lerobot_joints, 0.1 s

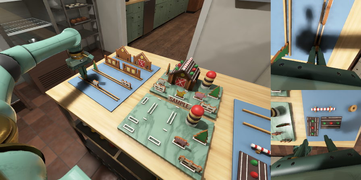R joints 113 51 -89 116 141 -118 90, 447 -214 179, 1 1 -100, 26 -96 0, 55. L joints 74 74 -64 67 117 -107 -68, 474 606 42, 0 0 -100, -100 6 0, 6. Torso joints 264. Base. Head 34 43. Camera 166 47 464, 60 41 -68, 56 -83 0
{"right_j1.pos": 113.2, "right_j2.pos": 50.7, "right_j3.pos": -88.8, "right_j4.pos": 115.8, "right_j5.pos": 141.5, "right_j6.pos": -118.0, "right_j7.pos": 90.2, "right_grip.pos": 50, "left_j1.pos": 74.5, "left_j2.pos": 73.8, "left_j3.pos": -63.7, "left_j4.pos": 66.7, "left_j5.pos": 116.9, "left_j6.pos": -106.7, "left_j7.pos": -68.2, "left_grip.pos": 6, "t1.pos": 263.6, "forward.pos": 0.0, "left.pos": 0.0, "turn_left.pos": 0.0, "pan.pos": 34.3, "tilt.pos": 43.0}

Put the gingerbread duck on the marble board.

{"right_j1.pos": 113.2, "right_j2.pos": 50.7, "right_j3.pos": -88.8, "right_j4.pos": 115.8, "right_j5.pos": 141.5, "right_j6.pos": -118.0, "right_j7.pos": 90.2, "right_grip.pos": 50, "left_j1.pos": 74.5, "left_j2.pos": 73.9, "left_j3.pos": -63.7, "left_j4.pos": 66.9, "left_j5.pos": 117.0, "left_j6.pos": -106.8, "left_j7.pos": -68.1, "left_grip.pos": 3, "t1.pos": 263.7, "forward.pos": 0.0, "left.pos": 0.0, "turn_left.pos": 0.0, "pan.pos": 34.3, "tilt.pos": 43.0}
